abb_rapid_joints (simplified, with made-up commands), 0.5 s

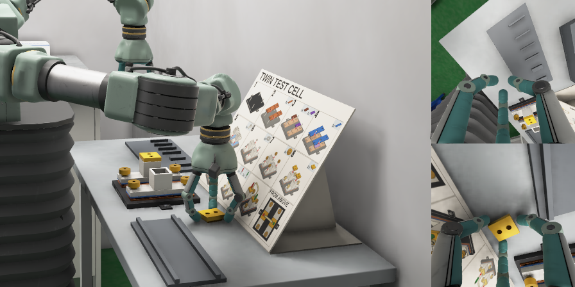R joints 87 50 -97 110 -126 98 79, 464 -254 16, 1 0 -100, -65 76 0, 54, tips 0 -35 146, 31 18 146, -31 17 147. L joints 128 44 -125 122 -95 85 42, 407 221 156, 0 0 -100, 100 0 0, 21, tips 0 19 147, 16 -9 147, -16 -9 147. Torso joints 340. Base. Camera 10 -1537 535, 32 91 -27, 95 -32 4
T_ROB_R: MoveAbsJ [86.6,50.2,-96.5,110.0,-125.8,98.4,79.4], v10, fine, tool0;
T_ROB_R: g_MoveTo 54.4;
T_ROB_R: Set_thumb [0.0,-35.2,146.2];
T_ROB_R: Set_index [30.7,17.6,146.3];
T_ROB_R: Set_middle [-30.6,17.2,146.8];
T_ROB_L: MoveAbsJ [128.0,44.2,-124.9,122.3,-94.9,85.0,42.1], v10, fine, tool0;
T_ROB_L: g_MoveTo 21.3;
T_ROB_L: Set_thumb [0.0,18.6,146.7];
T_ROB_L: Set_index [16.3,-9.0,146.6];
T_ROB_L: Set_middle [-16.3,-9.3,146.6];
Set_torso [340.3];
Set_base [0.0,0.0,0.0];

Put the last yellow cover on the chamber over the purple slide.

T_ROB_R: g_MoveTo 42.3;
T_ROB_R: Set_thumb [0.0,-32.8,146.3];
T_ROB_R: Set_index [23.5,13.9,146.3];
T_ROB_R: Set_middle [-26.8,14.9,145.9];
T_ROB_L: g_MoveTo 21.8;
T_ROB_L: Set_thumb [0.0,18.7,147.1];
T_ROB_L: Set_index [16.6,-9.2,146.7];
T_ROB_L: Set_middle [-16.9,-9.8,146.5];
